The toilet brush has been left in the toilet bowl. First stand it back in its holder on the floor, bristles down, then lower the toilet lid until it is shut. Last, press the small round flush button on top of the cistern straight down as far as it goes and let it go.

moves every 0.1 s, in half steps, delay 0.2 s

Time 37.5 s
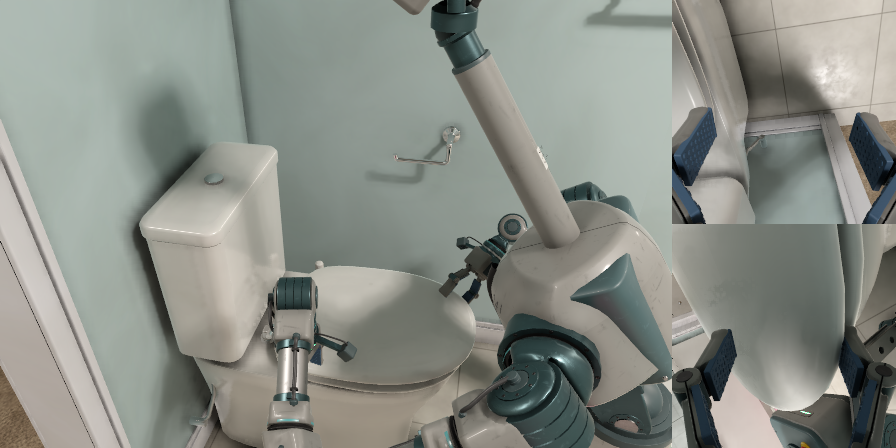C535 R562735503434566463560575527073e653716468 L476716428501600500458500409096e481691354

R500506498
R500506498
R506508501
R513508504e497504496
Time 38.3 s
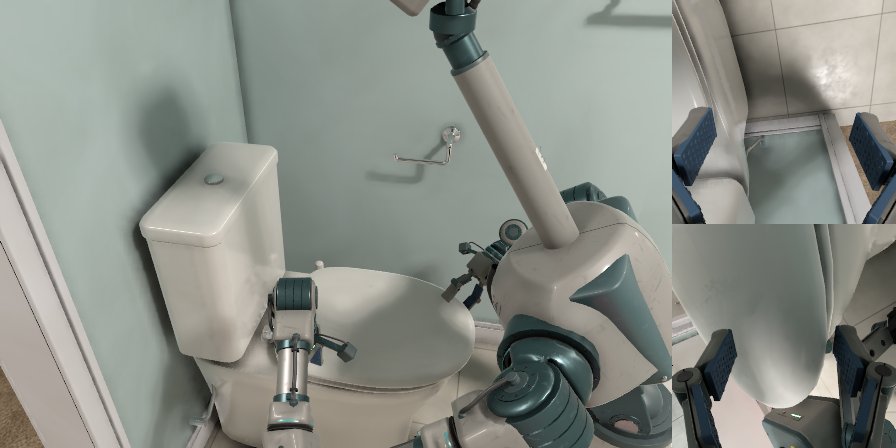C535 R565740505434566463560575527073e654716466 L476717428501600500458500409096e481692354

hold
hold
R506488503
R515476506
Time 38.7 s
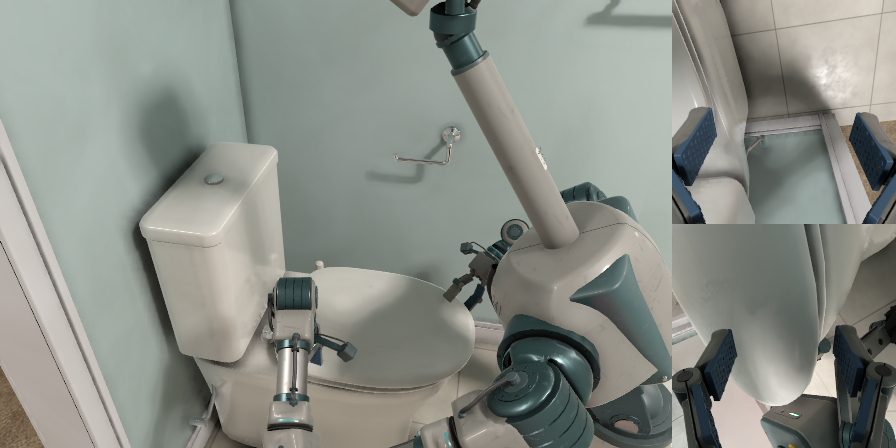C535 R565740505434566463560575527073e654716466 L476717428501600500458500409096e481692354

R526460511
R532444516
R531424516e514484530
R524410513500500500497e512484539
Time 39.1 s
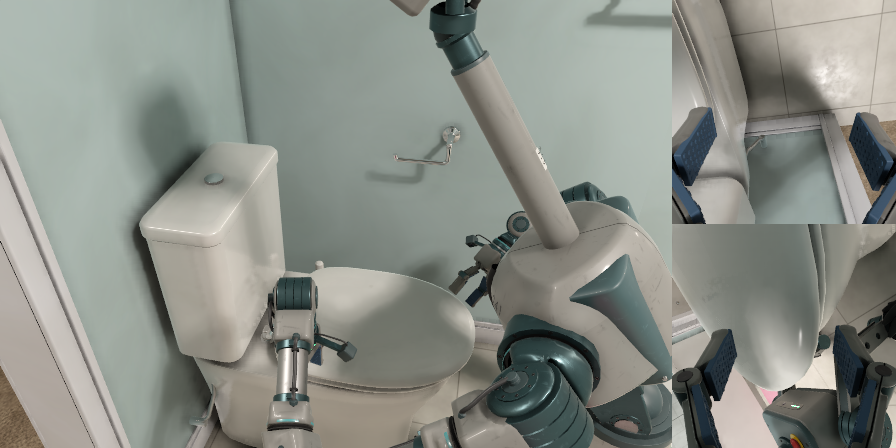C535 R570732508434566464561575527073e658713468 L476716428501600500458500409096e481692354

R510400513502498502497e506484556
R490398514503496504492e494486574
R459408522507496505500e475492592
R433426530511494509493
